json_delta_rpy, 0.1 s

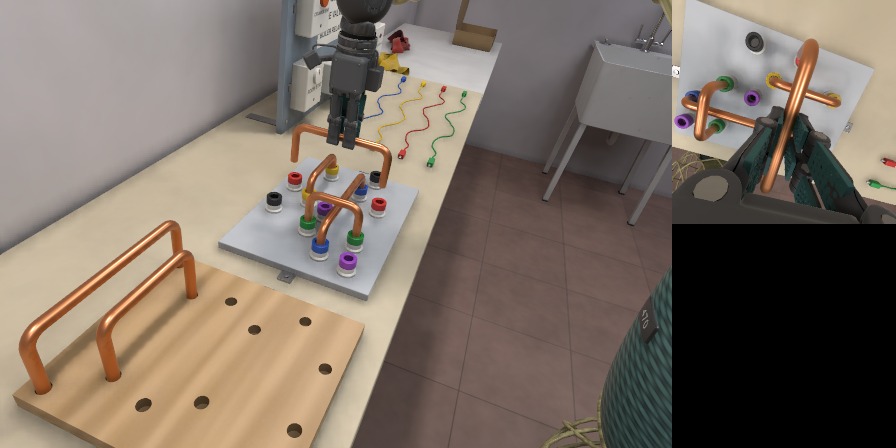R 697 -191 141, 1 -1 -100, 11 -99 1, 13. Camera 415 516 479, 29 -76 -58, -89 -43 12

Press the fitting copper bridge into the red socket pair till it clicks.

{"arm": {"position": {"x": 0.0, "y": -2.4, "z": -7.7}, "rotation": {"roll": 0.0, "pitch": 0.0, "yaw": -0.4}, "grip": 0.00}}
